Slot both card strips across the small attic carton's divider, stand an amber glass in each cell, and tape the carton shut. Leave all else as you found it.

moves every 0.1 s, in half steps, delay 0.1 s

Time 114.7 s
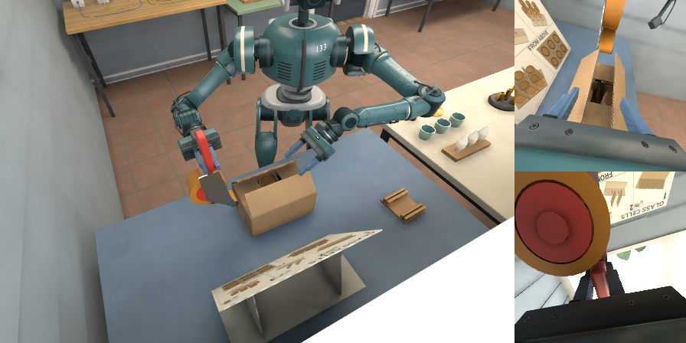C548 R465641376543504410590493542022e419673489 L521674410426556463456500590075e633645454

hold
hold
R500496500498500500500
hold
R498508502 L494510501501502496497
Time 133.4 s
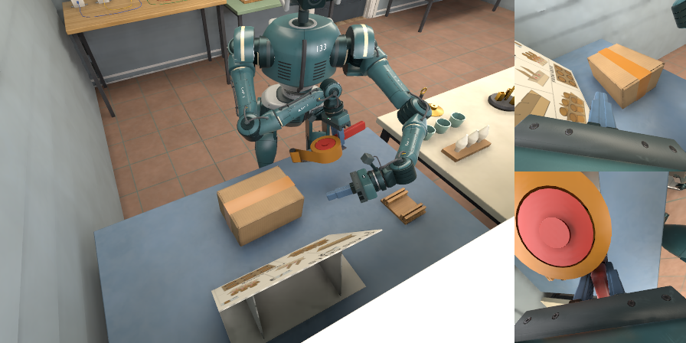C548 R571694457524596483457526587022e487668452 L546678381411544492511540591000e627657454

R521590542516478537500e562510521
R517570533512484528500e549508520
R511550520506490519500
R504540511503494512500
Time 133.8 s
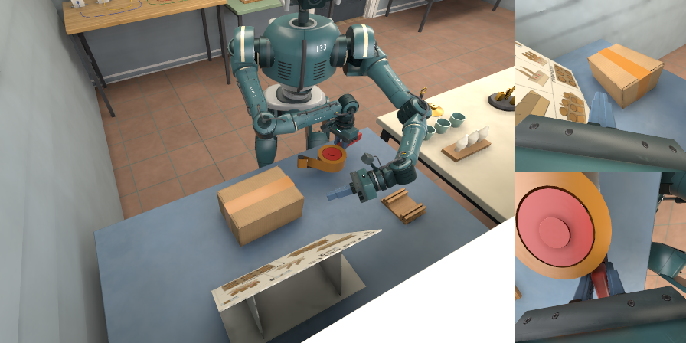C548 R576712465502600497442504581022e500670456 L546678381411544492511540591000e627657454

R503540505
R502534500
R500526500
hold
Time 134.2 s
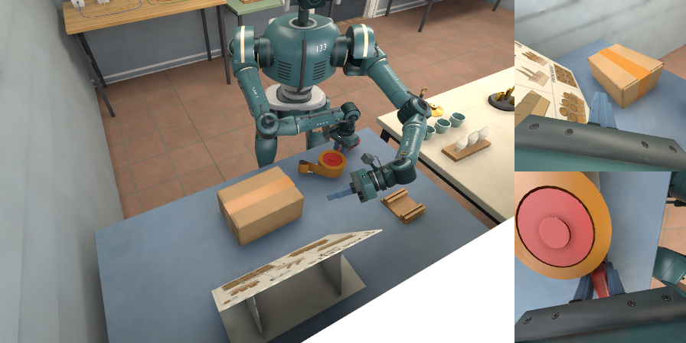C548 R576720466499600498440501580022e502672459 L546678381411544492511540591000e627657454

R500502500
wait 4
L500498502
hold
L502500502
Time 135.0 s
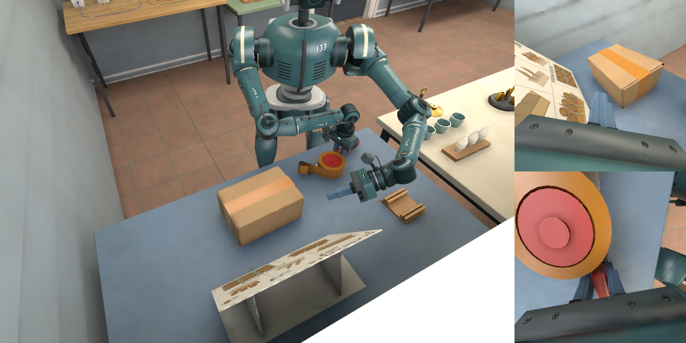C548 R576721466499600498440501580022e502672459 L546678382411544492511540591000e627657454

hold
hold
R500500498500500500528
hold
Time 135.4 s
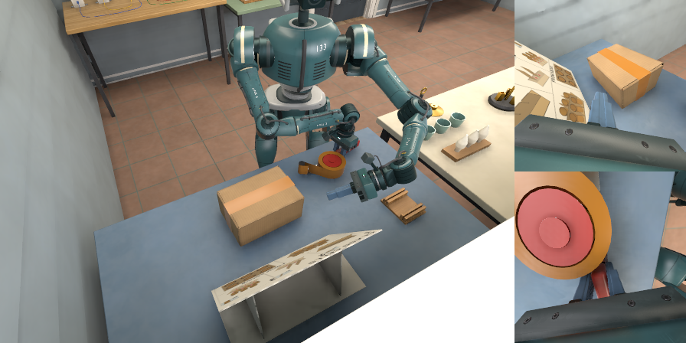C548 R576721466499600498440501580022e502672459 L546678382411544492511540591000e628657454

R498502500
hold
hold
R500500500
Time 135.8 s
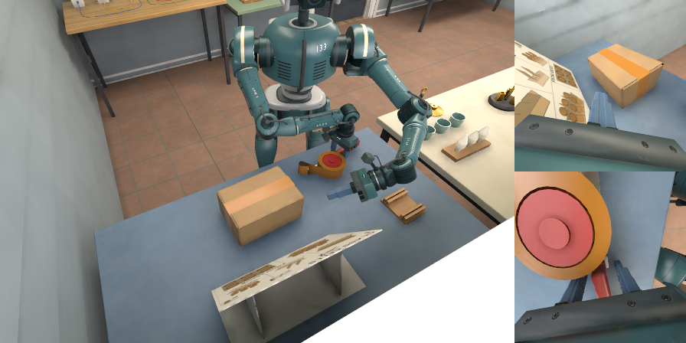C548 R576722466499600498440501580050e502673459 L546678382411544492511540591000e628657454

R500496500
R500476500
R500450498
R495430495e500454473
R485424487498500500510e489430459 L500500500500500500540
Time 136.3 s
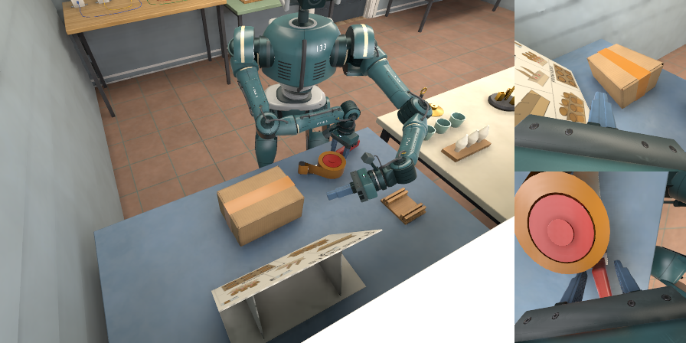C548 R576716466499600498440501580050e502671458 L546678382411544492511540591000e628657454

R456438465496502499500e454424451 L500500500500500500540
R429456446495502497500e421446456 L500500500500500500540
R415468437495502495500e403470468 L498500498500500500537
R414470435495504495500
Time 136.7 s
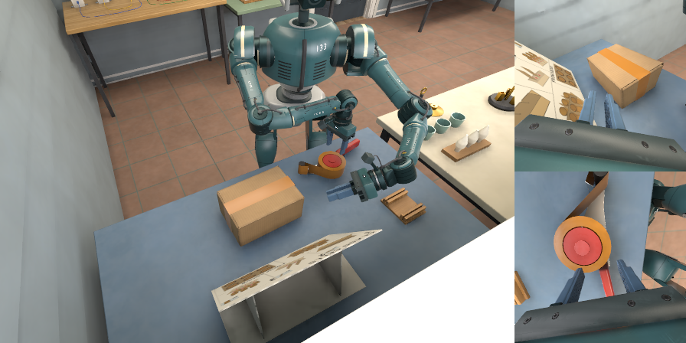C548 R567703459500600495441504581060e493657449 L547678382411544492511540591022e628657454

R414470433493504495500
R414472433493502495500
R414474433493502495500
R414476433493504497500
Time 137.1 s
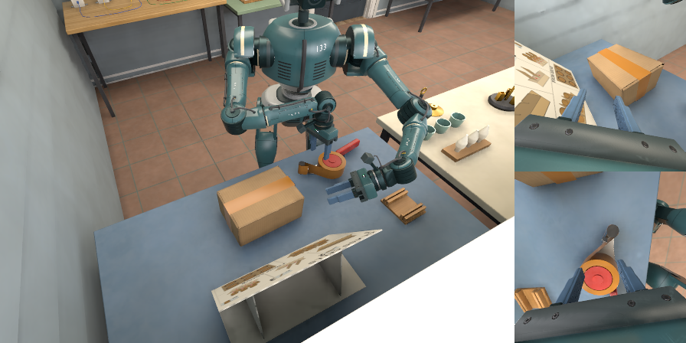C548 R549697445504599490443510581060e472653446 L546678382410544492511540591050e627657454

R414478433493504497500
R414480433493504495500
R413480431493502495500
R411482431493502495500
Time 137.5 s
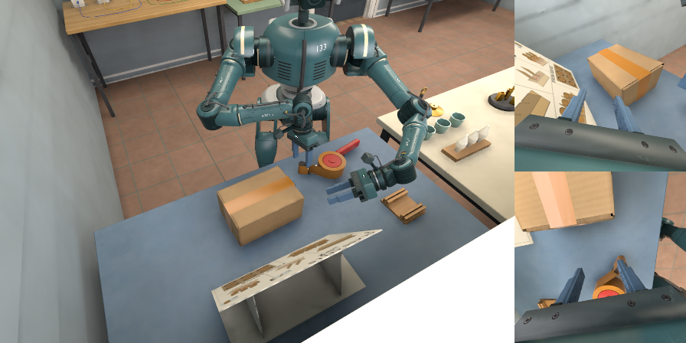C548 R531692431507599485446516582060e453650449 L546678382410544492511540591050e627657454

R411484431493504495500
R414484433493504495500
R413484431493504495500
R411484431493504495500
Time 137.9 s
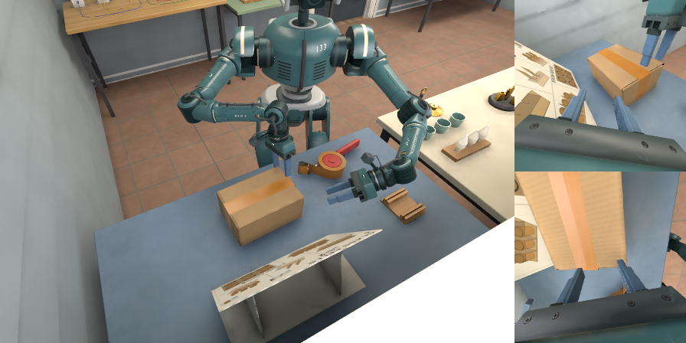C548 R512689416510597480448522582060e437648456 L546678382410544492511540591050e627657454

R411488431493504495500
R411492431493502495500
R411496431493502495500
R411498431493504495500
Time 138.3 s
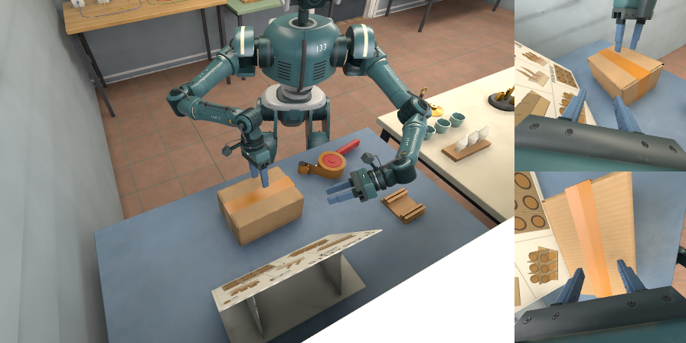C548 R493686402514596476451528582060e428646462 L546678382410544492511540591050e627657454

R411500431493504495500
R411502431493504495500
R413504431493504495500
R419512436493504497500
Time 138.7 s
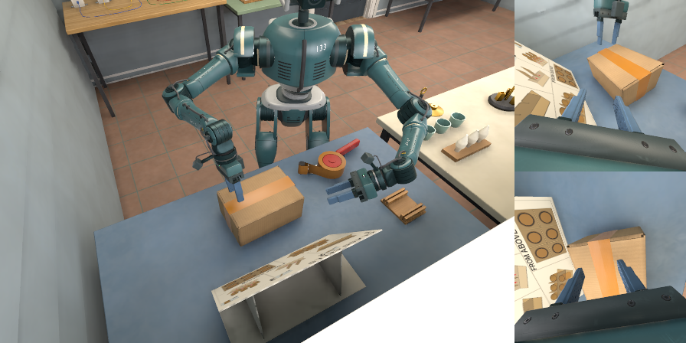C548 R474686387517594471454533582060e424646466 L546678382411544492511540591050e627657454

R446540457494502499500
R475570481496502499500
R495578495
R504568501
